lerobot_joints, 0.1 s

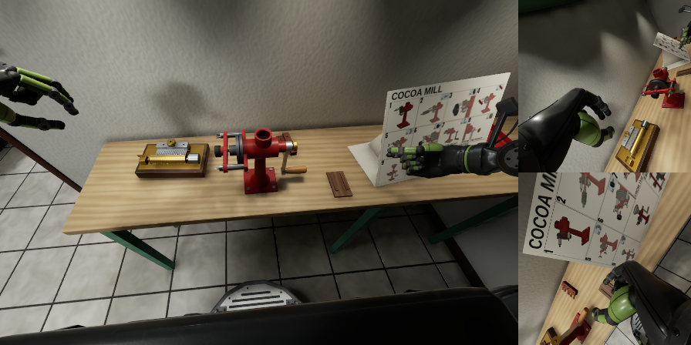R joints -23 59 34 113 84 -67 100, 421 -393 177, 46 82 -34, 39 -53 -75, 34, tips 15 13 125, 15 79 125, 6 43 74, -10 40 66, -21 39 59. L joints 18 66 19 111 105 -73 -22, 432 331 342, 33 -34 -88, -63 62 -47, 20, tips 15 -29 124, 24 -64 126, 6 -64 125, -10 -40 66, -21 -39 60. Torso joints 425. Base. Head -5 54. Camera 93 -6 585, 59 -5 -81, -9 -100 0
{"right_j1.pos": -23.2, "right_j2.pos": 59.3, "right_j3.pos": 34.1, "right_j4.pos": 113.2, "right_j5.pos": 84.1, "right_j6.pos": -67.3, "right_j7.pos": 99.6, "right_grip.pos": 35, "right_thumb_x.pos": 15.1, "right_thumb_y.pos": 12.7, "right_thumb_z.pos": 124.6, "right_index_x.pos": 15.0, "right_index_y.pos": 79.0, "right_index_z.pos": 125.3, "right_middle_x.pos": 6.1, "right_middle_y.pos": 43.4, "right_middle_z.pos": 73.9, "right_ring_x.pos": -9.8, "right_ring_y.pos": 40.2, "right_ring_z.pos": 65.8, "right_little_x.pos": -21.2, "right_little_y.pos": 38.8, "right_little_z.pos": 59.3, "left_j1.pos": 17.6, "left_j2.pos": 65.8, "left_j3.pos": 19.3, "left_j4.pos": 110.8, "left_j5.pos": 105.2, "left_j6.pos": -72.6, "left_j7.pos": -21.7, "left_grip.pos": 21, "left_thumb_x.pos": 15.0, "left_thumb_y.pos": -29.3, "left_thumb_z.pos": 124.3, "left_index_x.pos": 23.7, "left_index_y.pos": -64.3, "left_index_z.pos": 125.6, "left_middle_x.pos": 6.3, "left_middle_y.pos": -64.4, "left_middle_z.pos": 125.1, "left_ring_x.pos": -9.9, "left_ring_y.pos": -39.9, "left_ring_z.pos": 66.2, "left_little_x.pos": -20.9, "left_little_y.pos": -39.3, "left_little_z.pos": 59.8, "t1.pos": 425.2, "forward.pos": 0.0, "left.pos": 0.0, "turn_left.pos": 0.0, "pan.pos": -5.1, "tilt.pos": 54.0}

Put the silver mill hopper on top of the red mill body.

{"right_j1.pos": -28.8, "right_j2.pos": 56.2, "right_j3.pos": 42.7, "right_j4.pos": 114.5, "right_j5.pos": 75.5, "right_j6.pos": -69.1, "right_j7.pos": 102.8, "right_grip.pos": 32, "right_thumb_x.pos": 15.0, "right_thumb_y.pos": 13.7, "right_thumb_z.pos": 124.6, "right_index_x.pos": 15.0, "right_index_y.pos": 80.0, "right_index_z.pos": 125.2, "right_middle_x.pos": 6.1, "right_middle_y.pos": 43.5, "right_middle_z.pos": 74.9, "right_ring_x.pos": -9.9, "right_ring_y.pos": 40.2, "right_ring_z.pos": 65.9, "right_little_x.pos": -21.0, "right_little_y.pos": 38.8, "right_little_z.pos": 59.0, "left_j1.pos": 17.6, "left_j2.pos": 65.9, "left_j3.pos": 19.3, "left_j4.pos": 110.8, "left_j5.pos": 105.1, "left_j6.pos": -72.6, "left_j7.pos": -21.7, "left_grip.pos": 21, "left_thumb_x.pos": 14.8, "left_thumb_y.pos": -28.9, "left_thumb_z.pos": 124.2, "left_index_x.pos": 23.7, "left_index_y.pos": -64.3, "left_index_z.pos": 125.7, "left_middle_x.pos": 6.3, "left_middle_y.pos": -64.2, "left_middle_z.pos": 125.0, "left_ring_x.pos": -10.0, "left_ring_y.pos": -40.0, "left_ring_z.pos": 65.8, "left_little_x.pos": -21.4, "left_little_y.pos": -39.5, "left_little_z.pos": 59.5, "t1.pos": 425.3, "forward.pos": 0.0, "left.pos": 0.0, "turn_left.pos": 0.0, "pan.pos": -5.2, "tilt.pos": 53.9}
